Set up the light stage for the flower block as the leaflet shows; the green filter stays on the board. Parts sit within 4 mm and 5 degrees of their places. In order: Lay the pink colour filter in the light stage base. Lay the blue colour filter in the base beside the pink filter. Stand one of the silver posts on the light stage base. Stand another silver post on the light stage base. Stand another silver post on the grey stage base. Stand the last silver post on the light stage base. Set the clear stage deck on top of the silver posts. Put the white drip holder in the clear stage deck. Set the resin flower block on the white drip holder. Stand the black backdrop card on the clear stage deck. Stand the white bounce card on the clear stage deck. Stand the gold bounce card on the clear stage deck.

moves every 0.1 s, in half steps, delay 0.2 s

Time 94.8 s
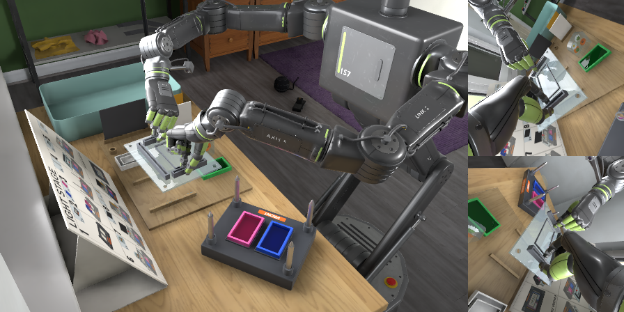C538 R449654471465589472559498419000t515537623i516557624m507545563r490543556l478542551e480615570 L470656441475595482558500419000t515466624i516446626m506455563r490458556l478458551e563622410

R566482438500480500500 L583482453500480500500
R566490438500480500500 L584490451499480497500
R566492436500482500500 L585492454499482497500
R566494436500482500500e499496444 L585494454501482498500
R567494438499480502500e500494440 L583494453500480500500
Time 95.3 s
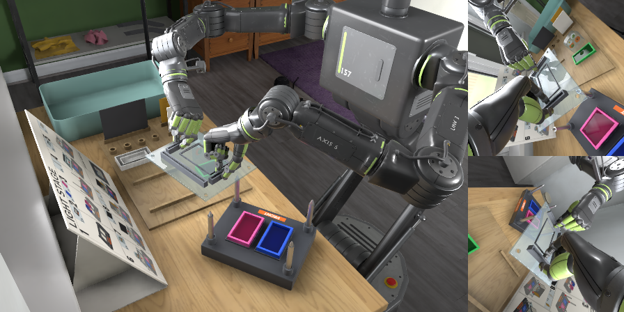C538 R466649454470590467572498431000t515537623i516558624m507545563r490543556l478542551e478613558 L491650428478595477572500430000t515465624i516445626m506455563r490458556l478458551e583623395

R566494438499480502500e503500437 L582496457500480500500
R565494440500480500500e507504434 L581496459501480498500
R565494440498480499500e509502433 L579494458499482497500
R563496439498482499500e513498430 L577498457498482499500
R559506444500482500500 L570508463498482499500e584490490
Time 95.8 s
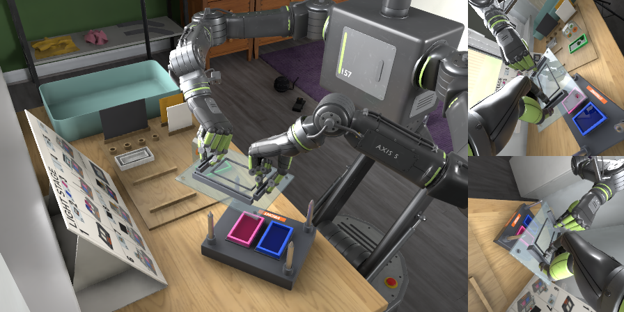C538 R484648437477589462584499445000t515537623i516557624m507545563r490543556l478542551e479613541 L513649416483595474583500445000t515465624i516446626m506455563r490458556l478458551e605623386

R550514455500484500500 L559514470501484498500
R529526475 L534524484
R509530493 L512532496
R499518504 L499520504498500499500
hold
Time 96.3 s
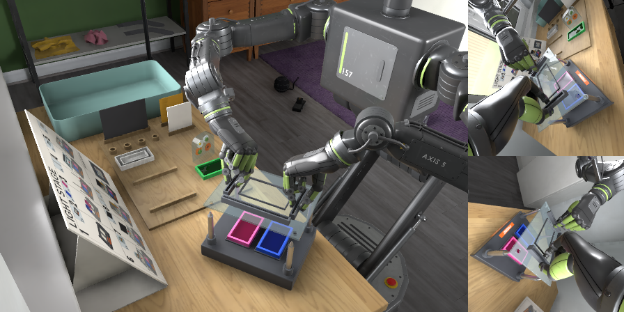C538 R496653424482590460590498456000t515537623i516557624m507545563r490543556l478542551e482614526 L528654408486595473589500455000t515466624i516446626m506455563r490458556l478458551e625622385

R500498504
hold
hold
hold
R498496506 L499496504
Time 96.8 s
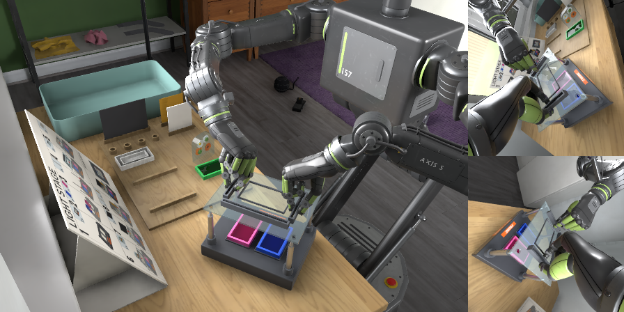C538 R496654425482590459590498456000t515537623i516557624m507545563r490543556l478542551e482616527 L528656408486595472590500455000t515466624i516446626m506455563r490458556l478458551e625623385

L498496506
R498498506
R500498504
hold
hold
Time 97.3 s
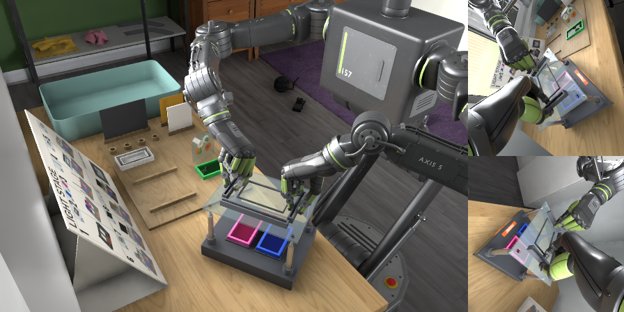C538 R496655425482590459590498456000t515537623i516558624m507545563r490543556l478542551e482616527 L527656408486595472590500455000t515465624i516446626m506455563r490458556l478458551e625623385

R499500502 L499502502501500498500
R499504502 L499504502
R500508504501500498500 L500506504
R500508504 L500506504
R501506503 L501508503
R501506503 L501508503
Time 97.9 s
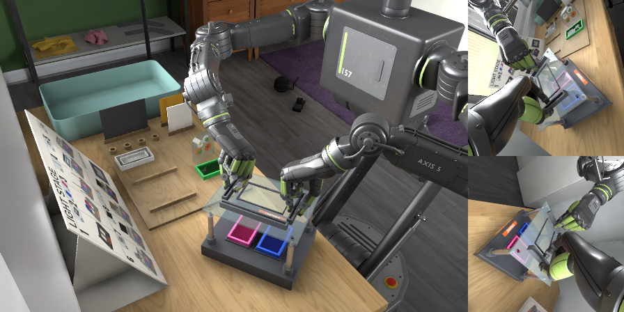C538 R496656425482590460590498456000t515537623i516557624m507545563r490543556l478542551e482617527 L527657408487595473590500455000t515466624i516446626m506455563r490458556l478458551e624624385

R501510503 L501510503
R500512504 L501510503
R500512504 L501512503
R501508503 L501510503
R499504502
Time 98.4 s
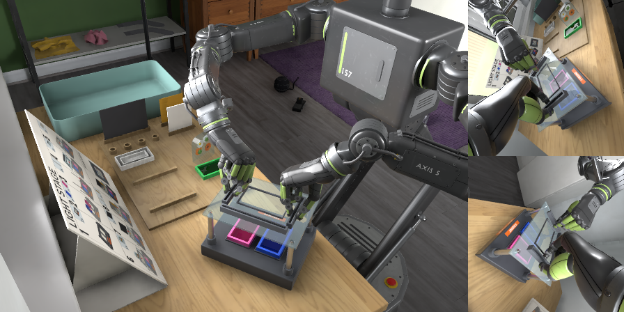C538 R496659425483590460590497456000t515537623i516557624m507545563r490543556l478542551e483619527 L527660408487595473590500455000t515466624i516446626m506455563r490458556l478458551e625625385

L501502503
Rt503522490i504477489
hold
Rt503517494i503483493 Lt501478492i504523490r500499500
Rt500506498i499494498 L501500503t500492498i501508498
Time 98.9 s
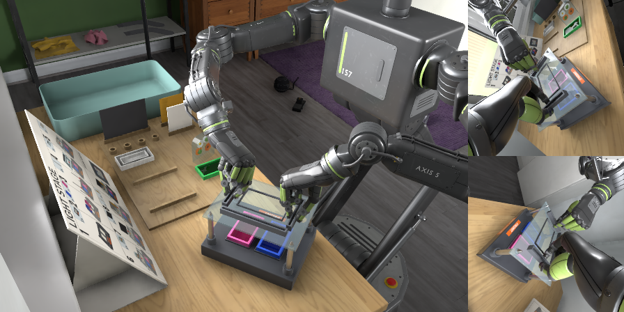C538 R495660425483590459590497456000t516537623i517557624m507545563r490543556l478542551e483620527 L527662408486595473590500455000t515466624i516446626m506455563r490458556l478458551e625625385

R501500503t499499500i499501500 L501498503t500501500i500499500r500501500
R501498503t499497500i499503500 Lt500503500i499497500r500501500
R500492504t499496500i499504500 L499492502t500505499i499495499
R500474504t500497500 L502474501t501509499i499488498m500501505r500500503l500502504
R494458510t500494500i499504500m500500502r500499501l500499501 L510456497499502502500t500505500i499490499m500501504r500501504l500501503
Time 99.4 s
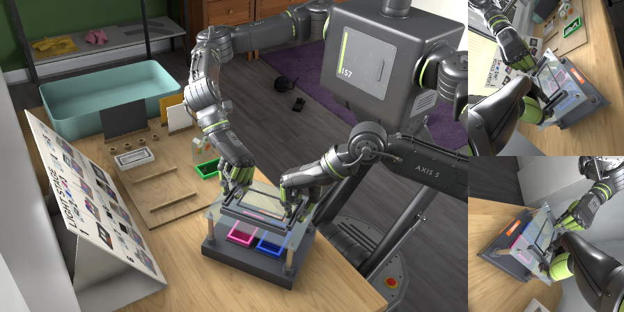C538 R495660425483590460590498456003t516535623i517560624m507545563r490543556l478542551e483620527 L527662408487595473590500455004t514468625i516443626m506455563r490458556l478458551e625625385

R470468533499506502500t500494501i500504501m500499505r500499502l500500503e489480534 L537462476494512504500t500501500i499494500m500501508r500501507l501502506
R444492560499514502500t500492501i500506501m500497506r500498506l500499504e483492560 L566478453491520507500l501500503
R433510572500518500500i500505501m500499506r500499504l501497504e484504573 L582492440488524508500i500501500m500499504r500500504l500500503
R429518575500518500500t500494500i499506500m499500506r500497504l501498505e488512573 L585498437488524508500m500500502l500500502
R429522575500516500500m499501505r500498503e494514571 L583504436488524508500m500500502r500500502
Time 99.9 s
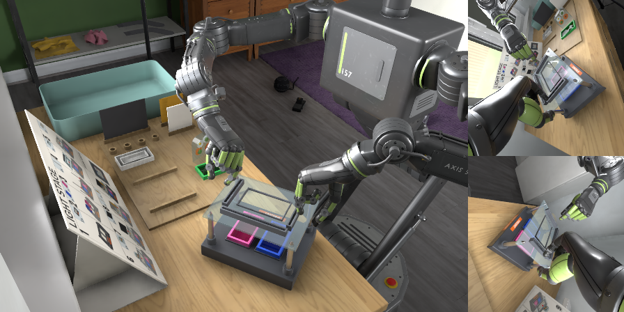C538 R487655433479590461587498450014t515526624i516567625m507543568r490541560l478541554e480616534 L537655401480593470585501447013t515473624i515433625m507457571r490460563l479460557e635621385

R427524575500516500500t500495500i500505500m500500502r500499503e497512568 L582504434488526508500i500501500
R428522573500516500500t500496500i500504500m500501502l501500502e500510565 L580506435488524508500m500500502l500500501
R427522575500518500500t500495500i500505500e502512559 L575508441488522508500r500500501
R428520573500518500500r500501501e505506558 L555512459491518505500
R427522575499518502500t500495500i500505500r500501501 L536518475495512502500l501501501
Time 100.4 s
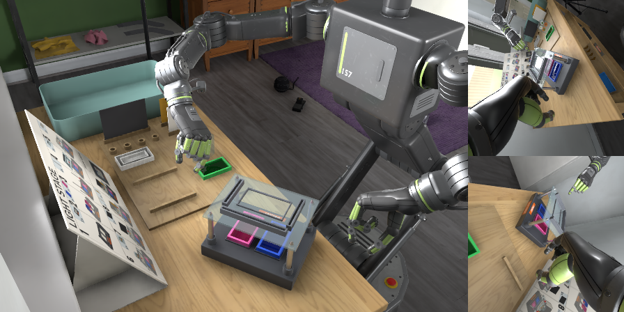C538 R467662453473590464578498437025t515519624i515575625m506543574r490539564l479539559e479619553 L559656383466588467571501429012t515473624i515434625m507457574r490460565l478460559e662611394

R427524575499518502500i500503500r500501501 L517514490497506501500
R427522575500516500500t500495500i500504500
R429522575500516500500i500503500r500500501
R430522573500518500500t500495500i500505500e508502533
R428522573499518502500e508500529
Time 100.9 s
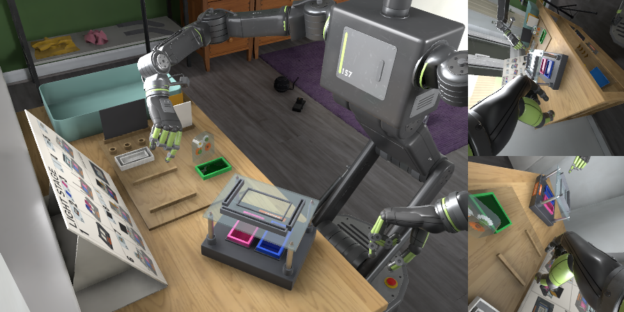C538 R447668473467589469566498425035t515513624i515581625m506544574r490540566l479539560e480622567 L565659378461586466565500424012t515473624i515434625m507457574r490460566l479461560e667608398

R431522572499516502500t500496500i500504500
R433528570500516500500t500497500
R442534561500514500500
R466540538500510500500
R488538515
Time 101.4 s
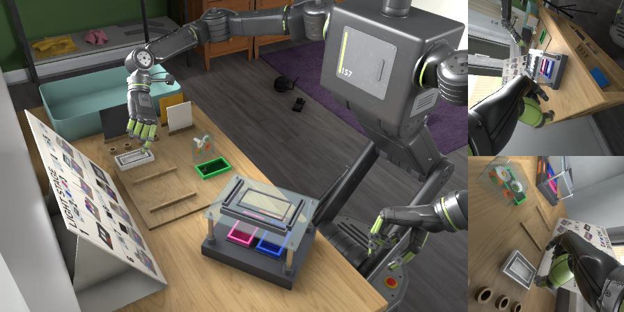C538 R428675491463589474554498416043t515507624i515587625m506544574r490540566l479539560e483624574 L565659378461586466565500424012t515473624i515434625m507457574r490460566l479461560e667607398

R499522502
hold
hold
hold
hold
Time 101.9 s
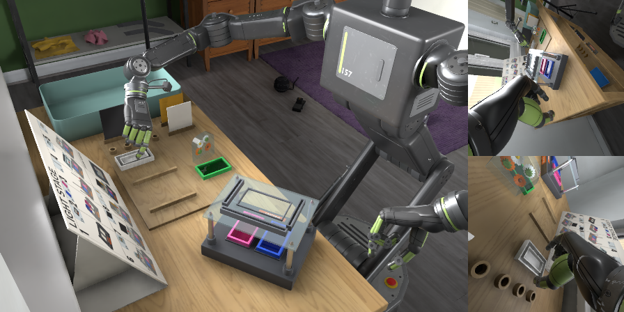C538 R425682495462589475551498414044t515507624i515587625m506544574r490540566l479539560e483627574 L565659378461586466565500424012t515473624i515434625m507457574r490460566l479461560e667607398

hold
R503498499
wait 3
R503512499501500503500t500504500i500497500
R503526497t500509500i500492500m500500498r500501498l500500498
R503532499t500506500i500495500m500499500r500501500l500500499
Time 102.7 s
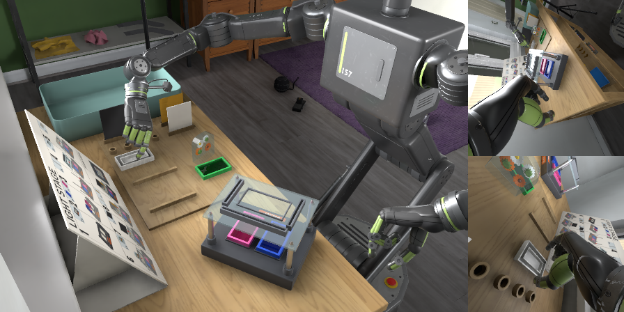C538 R425682494462589475551498414044t515507624i515587625m506544574r490540566l479539560e483627574 L565659378461586466565500424012t515473624i515434625m507457574r490460566l479461560e667607398

R502528501t500504500i500495500
R501516503t500503500i500495500m500500501r500500501l500500501
Rt500499500i500499500
R501500503t501505500i501494500m500500499r500500499l500500499
Rt501512499i501487499m500500497r500500497l501500497
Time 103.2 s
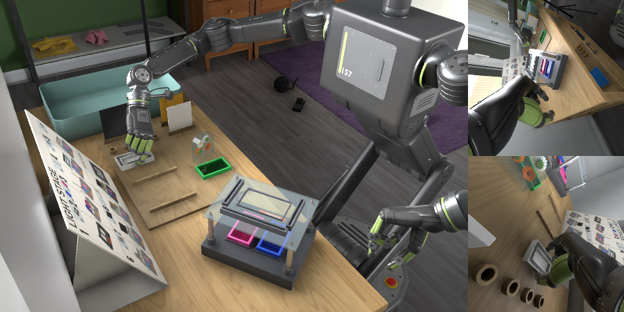C538 R425689494461589475551499414033t514513624i515580625m506543574r490541566l479539559e484630573 L565659378461586466565500424012t515473624i515434625m507457574r490460566l479461560e667607398

Rt502518498i502483498
Rm500500497r500500497l501501497
Rt502519497i502482497m500500497r500500497
Rm500500497l500500498
R502496501m500500497r500500497l500500498
R502478501m500500497l500500498e498484506
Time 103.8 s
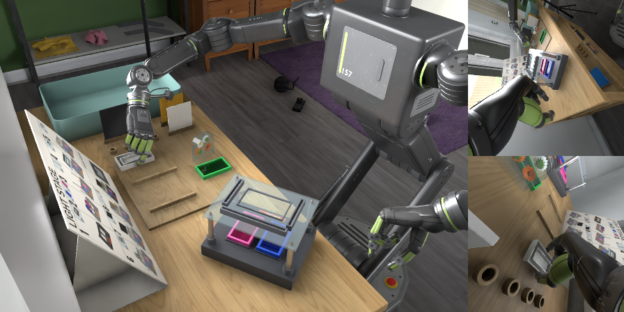C538 R425689494461589475551499414031t515515624i516578626m506544570r490541562l479540556e484631573 L565659378461586466565500424012t515473624i515434625m507457574r490460566l479461560e667607398

R505456498e494474509
R522436483500506500500m500500497r500501497l500501498
R542430465500514500500
R559440450500520500500 L502498501
R571454440500522500500m500501498r499501499l500501499
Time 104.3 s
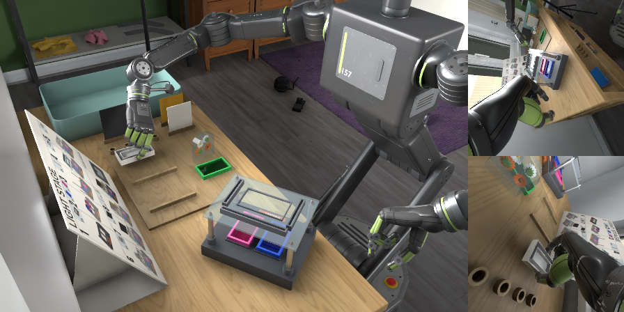C538 R427681492461589476550499413031t515515624i516578626m506544566r490541558l479540553e483626575 L565659378462586466565500424012t515473624i515434625m507457574r490460566l479461560e667608398

R574462437498524499500
R575462435498524499500e491472484
R578462434498524499500e488470471
R577462436498526499500
R577464436500526500500
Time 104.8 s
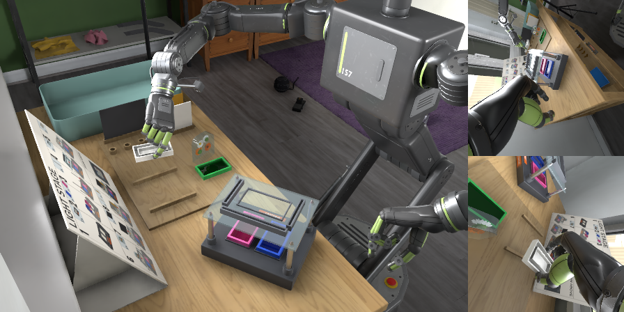C538 R445669477457589485532499405032t515515624i516578626m506545563r490542556l478542551e482618576 L565659378461586466565500424012t515473624i515434625m507457574r490460566l479461560e667607398

R574462437500526500500
R575464435498526499500
R575462435498526499500
R577462436498524499500
R576462438500524500500e501480399
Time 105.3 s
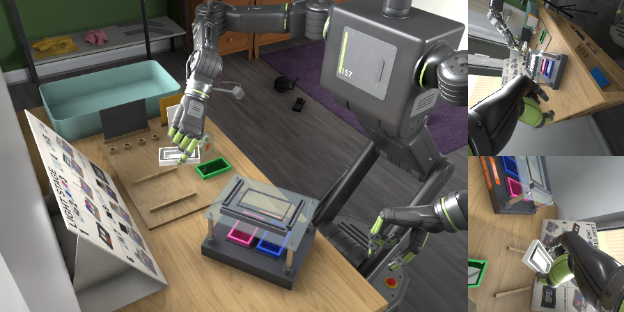C538 R466660460455589495509499400032t515515624i516578626m506545563r490542556l478542551e479615561 L565659378461586466565500424012t515473624i515434625m507457574r490460566l479461560e667608398

R576462438500524500500e509474390
R576464438500524500500
R576466440500524500500
R576462438498526499500
R576464438498524499500
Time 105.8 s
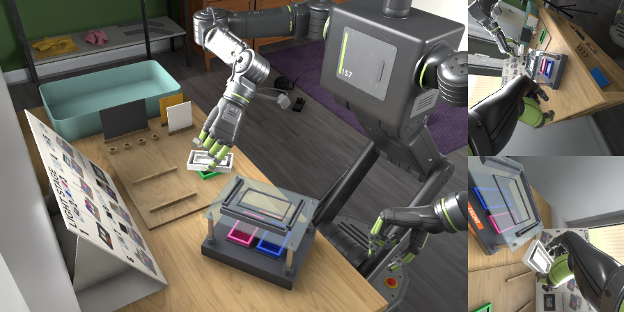C538 R486651443455589506487500401032t515515624i516578626m506545563r490542556l478542551e480610534 L565659377462586466565500424012t515473624i515434625m507457574r490460566l479461560e667608398

R574466437500524500500e558468392
R574478439500524500500
R572498443500522500500e572480406
R553532459499516502500e554504435
R529556477499510502500e532526463
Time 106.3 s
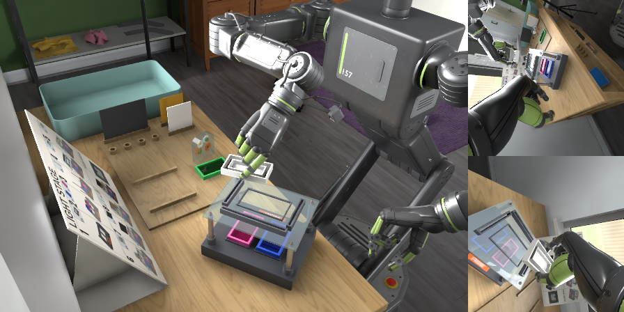C538 R507643425458590516464500407032t515515624i516578626m506545563r490542556l478542551e493604505 L565659377461586466565500424012t515473624i515434625m507457574r490460566l479461560e667608398

R511558494e516528481
R501544503
R500522504
hold
hold
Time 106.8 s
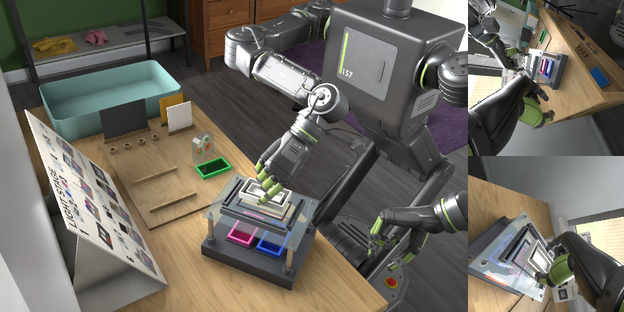C538 R514655419460589520456500410032t515515624i516578626m506545563r490542556l478542551e501608496 L565659378462586466565500424012t515473624i515434625m507457574r490460566l479461560e667608398

hold
R501502503
R501506503502498501500
R501508503
R499506502
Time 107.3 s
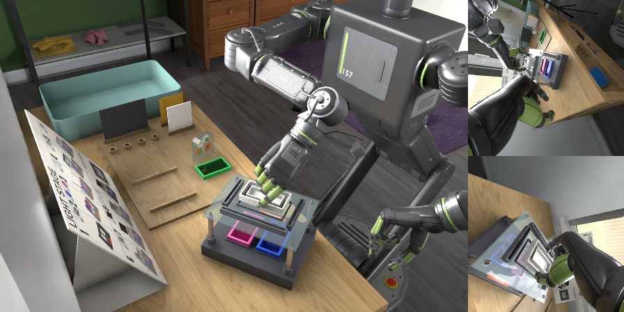C538 R514656419460589520456500410032t515515624i516578626m506545563r490542556l478542551e501609496 L565659377461586466565500424012t515473624i515434625m507457574r490460566l479461560e667608398

R499508502
R501508503
R501508503
R501506503
hold
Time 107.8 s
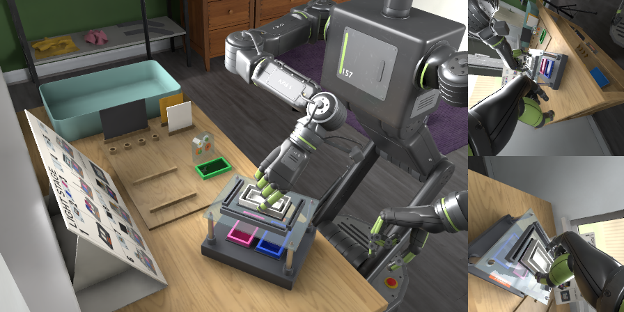C538 R514659419459589520457501410032t515515624i516578626m506545563r490542556l478542551e501610495 L565659377461586466565500424012t515473624i515434625m507457574r490460566l479461560e667608398

R500500504
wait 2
Rt501514498i501486498r500501499
R499498502t500505500i500495500r500501500
R499496502t500499500i500501500r500499500
R501492503t500497500i500503500r500499500
R500472504t500495500i500505500
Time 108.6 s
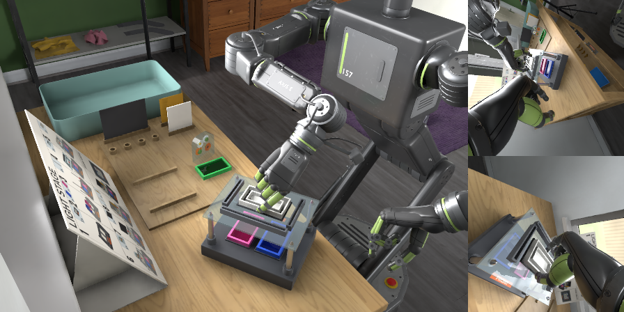C538 R514660419459589520457501410032t515515624i515579626m506545563r490543556l478542551e501611495 L565659377461586466565500424012t515473624i515434625m507457574r490460566l479461560e667608398

R498452510t500498500i500502500m500499503r500499502l500499501
R485446533500504500500t500494500i500506500m500499505l500498504
R473450558499506497500t500494500i500506500m500499507r500499506l500499503
R459478581499506497500m500500506r500500504l501499506e450486562
R454504594499508497500t500496500i500503500m500500505r500500503l501499504
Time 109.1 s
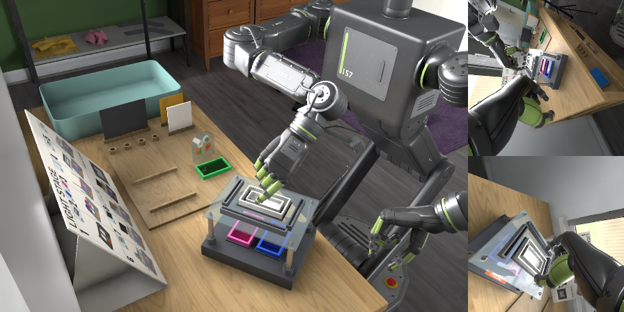C538 R513652421459589520456501410039t515510624i515584626m506544566r490541558l478541552e499607497 L565659377461586466565500424012t515473624i515434625m507457574r490460566l479461560e667608398

R454518596499510497500t500498500m500500504r500500502l501499504
R454520596499508497500t500498500i500502500r500500502
R454520596499508497500r500500502
R454518596498510499500t500498500i500502500r500500502l500500501e464510591
R454518596499510497500r500500502e471506596
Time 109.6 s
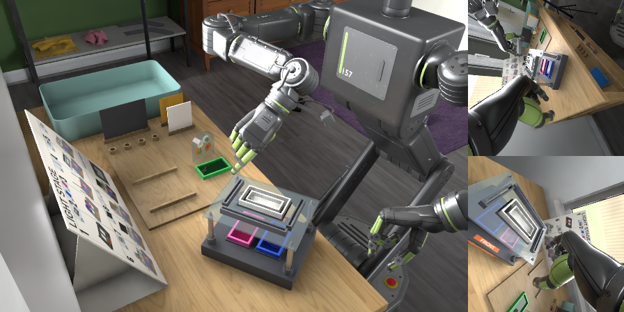C538 R501652445463590521450500413049t515503624i515590626m506543574r490540563l479539559e485608518 L565659378461586466565500424012t515473624i515434625m507457574r490460566l479461560e667608398

R453520597499508497500t500498500i500502500e477506603
R453520597499508497500
R453516597499508497500t500498500i500502500
R453518597499508497500
R454520596498508499500t500498500i500502500
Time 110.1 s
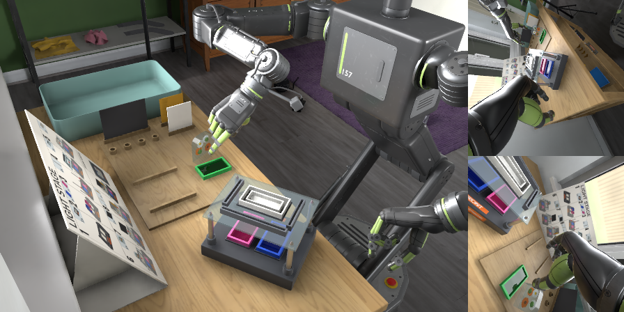C538 R489658471466591522443499418052t515501625i515593626m506543574r490540566l478539560e478611546 L565659378461586467565500424012t515473624i515434625m507457574r490460566l479461560e667608398

R455526592498508499500
R459532581499508497500e524508598
R476538551e518510559
R492538520e507510520
R499526504
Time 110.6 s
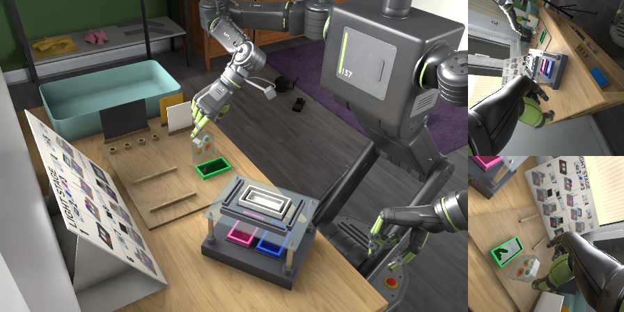C538 R477665495470593523437499422056t515498624i515595626m506543574r490540566l478539560e482614576 L565659378461586466565500424012t515473624i515434625m507457574r490460566l479461560e667608398

hold
hold
hold
R501514503t500502500i500498500
R499528502t500504500i500497500
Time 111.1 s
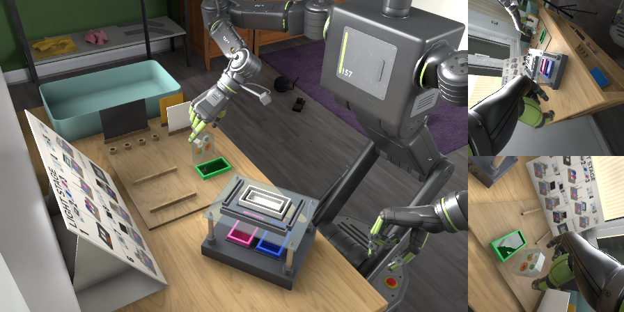C538 R475670497470593523437499422056t515498624i515595626m506543574r490540566l478539560e483616578 L565659378461586466565500424012t515473624i515434625m507457574r490460566l479461560e667608398

R499534502
R501530503502498501500t500504500i500497500
R501516503t500504500
R499504502t500504500i500497500
Rt500504500i500497500
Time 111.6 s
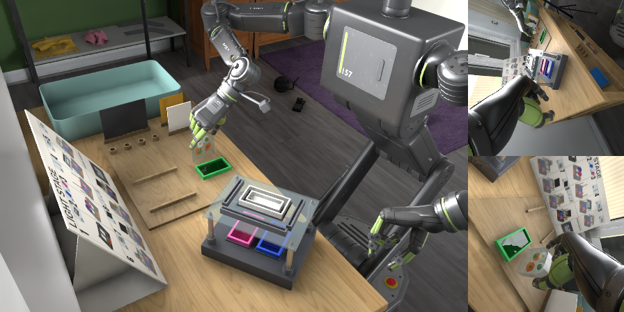C538 R475677497470592524437499422050t515502625i515592626m506543574r490540566l478539560e483619578 L565659378461586466565500424012t515473624i515434625m507457574r490460566l479461560e667608398

Rt500504500
Rt500499500i500497500
Rt500503500i500498500
Rt501510500i501491500m500500498r500500498l501500498
Rt501518499i501485500m500500497r500500497
Rt501518499i501484499m500500497l501500497
Rt501519499i501483499m500500497r500500497
Rm500500497r500500497l501500497
Rm500500497
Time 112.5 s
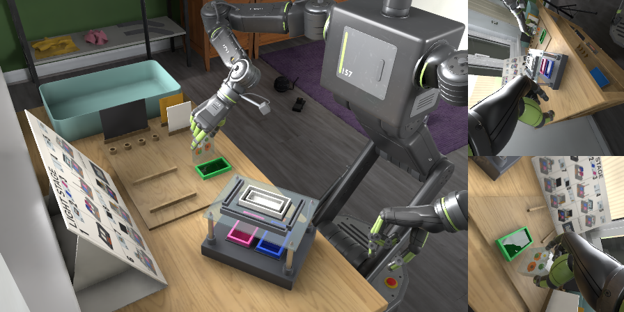C538 R475677497470592524438500422043t515507624i515587626m506543571r490540563l479539557e483619578 L565659378461586466565500424012t515473624i515434625m507457574r490460566l479461560e667608398

Rm500500497r500500497l500500498
Ri501483499m500500497l500500498
hold
R502496501m500500497r500501498l500501498
R502476501
R503450499498498499500
R506426490498492499500m500501499r500501499l500501499
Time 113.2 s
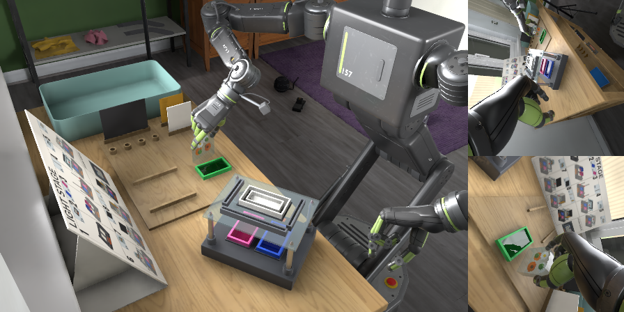C538 R475677497470592524438500422043t515508625i515587626m506543565r490540558l479539553e483619577 L565659378461586466565500424012t515473624i515434625m507457574r490460566l479461560e667608398

R513410479500486500500
R520414465500476500500e491456484
R527428455500468500500r499501499l500501499
R529446449500464500500
R529460449500464500500
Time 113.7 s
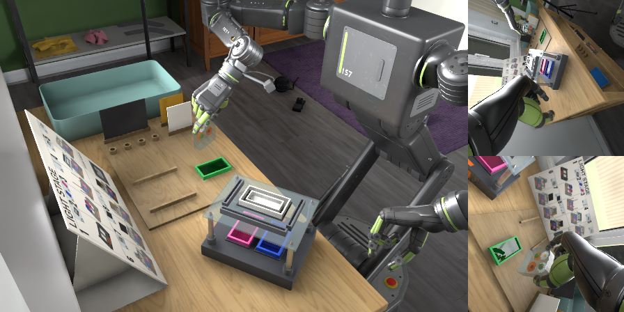C538 R479657491467592519449499414043t515508625i515587626m506544563r490542557l478541551e481609575 L565659378461586466565500424012t515473624i515434625m507457574r490460566l479461560e667607398

R526472450500464500500
R526478450500462500500
R526478450498464499500
R529478449498464499500
R528478451497464501500
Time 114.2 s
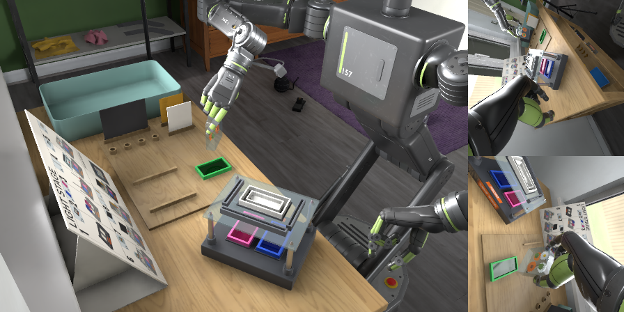C538 R485649478462592508478500402043t515508625i515587626m506544563r490542556l478542551e480607569 L565659378461586466565500424012t515473624i515434625m507457574r490460566l479461560e667608398

R528480451497464501500e497486471
R528480451500464500500e496486466
R527478453500464500500e497492464
R525478452498464499500e498496461
R525480452498464499500e499496459
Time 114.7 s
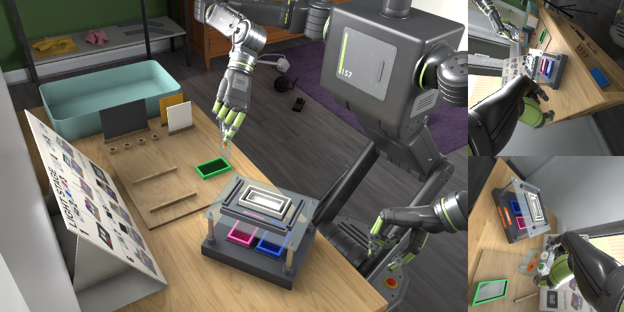C538 R493644463462592495512499401043t515508625i515587626m506544563r490542556l478542551e479604559 L565659378462586466565500424012t515473624i515434625m507457574r490460566l479461560e667608398

R525480452500464500500e501494455
R527480453500464500500e502492458
R528478451498464499500
R526478450498464499500
R525478452500464500500
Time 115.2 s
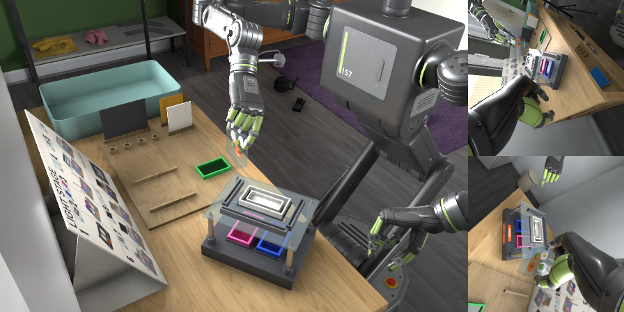C538 R500639448466592482544499410043t515508625i515587626m506544563r490542556l478542551e478602548 L565659378462586466565500424012t515473624i515434625m507457574r490460566l479461560e667608398

R525480452500464500500
R525480452497464501500
R526480450497464501500
R526482450498464499500
R525490452500464500500
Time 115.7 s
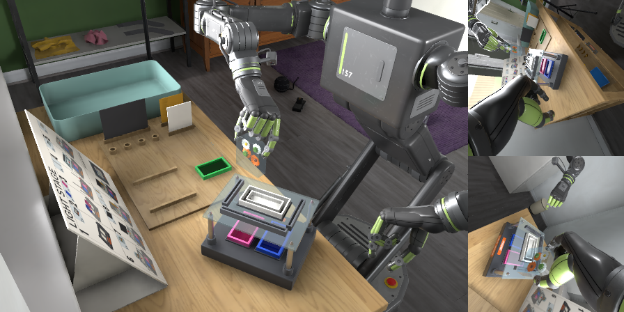C538 R507634434474592471571499430043t515508625i515587626m506544563r490542556l478542551e480603534 L565659377461586466565500424012t515473624i515434625m507457574r490460566l479461560e667608398

R523514459499468502500
R519536469499474502500
R510544485500486500500
R503536497e502516494
R499522504
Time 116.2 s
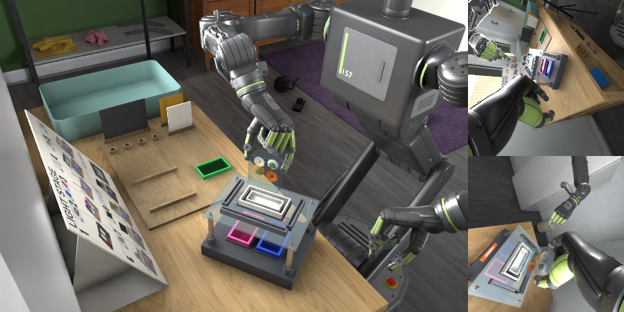C538 R514636421483592464589499455043t515508625i515587626m506544563r490542556l478542551e485608518 L565659377461586466565500424012t515473624i515434625m507457574r490460566l479461560e667608398

hold
hold
hold
R502498501
R503500499t500518498m500501500r500501500
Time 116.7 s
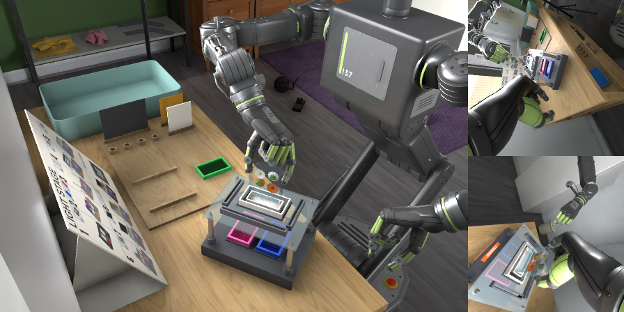C538 R514642420484592464590499456043t515508625i515587626m506544563r490542556l478542551e486610518 L565659378461586466565500424012t515473624i515434625m507457574r490460566l479461560e667608398

R502504501
R501506503
R500506504
R500508504497500501500
R499508502
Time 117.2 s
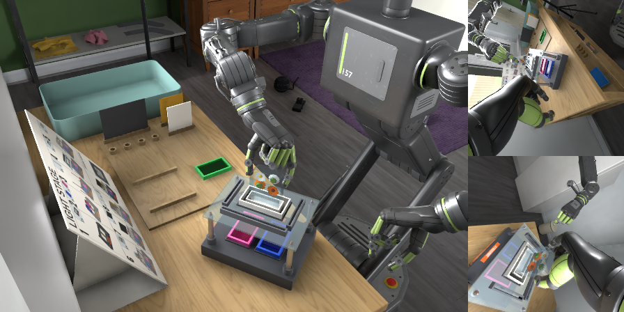C538 R514643420484592464590499456044t515508624i515587626m506545563r490543556l478542551e486611517 L565659377461586466565500424012t515473624i515434625m507457574r490460566l479461560e667608398

R501508503
R501508503
R501508503
hold
hold
